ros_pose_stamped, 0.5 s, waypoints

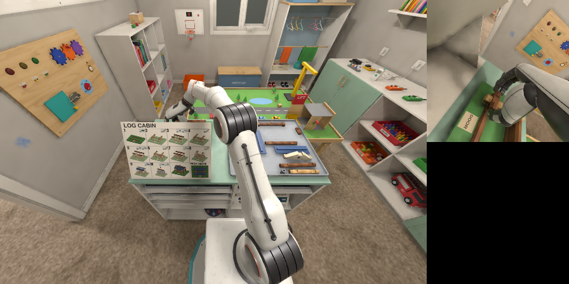R 670 377 81, -1 0 -100, 2 100 0, 51, tips 21 29 177, 34 102 178, 9 102 178, -14 60 80, -31 60 72. Base. Head 0 48. Camera 21 158 692, 67 0 -74, 0 -100 0
pose: {position: {x: 0.6705, y: 0.3774, z: 0.0811}, orientation: {x: -0.010, y: -1.000, z: 0.000, w: 0.004}}
gripper: {position: 0.0515}
thumb: {thumb_x: 0.0210, thumb_y: 0.0292, thumb_z: 0.1767}
index: {index_x: 0.0338, index_y: 0.1020, index_z: 0.1777}
middle: {middle_x: 0.0091, middle_y: 0.1019, middle_z: 0.1776}
ring: {ring_x: -0.0144, ring_y: 0.0600, ring_z: 0.0798}
little: {little_x: -0.0313, little_y: 0.0596, little_z: 0.0721}
base: {forward: 0.0000, left: 0.0000, turn_left: 0.000}
head: {pan: 0.001, tilt: 0.837}

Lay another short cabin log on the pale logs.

pose: {position: {x: 0.6705, y: 0.3775, z: 0.0809}, orientation: {x: -0.011, y: -1.000, z: 0.000, w: 0.004}}
gripper: {position: 0.0585}
thumb: {thumb_x: 0.0209, thumb_y: 0.0262, thumb_z: 0.1769}
index: {index_x: 0.0340, index_y: 0.1063, index_z: 0.1779}
middle: {middle_x: 0.0092, middle_y: 0.1049, middle_z: 0.1781}
ring: {ring_x: -0.0143, ring_y: 0.0594, ring_z: 0.0795}
little: {little_x: -0.0308, little_y: 0.0595, little_z: 0.0719}
base: {forward: -0.0001, left: 0.0000, turn_left: 0.000}
head: {pan: -0.001, tilt: 0.836}
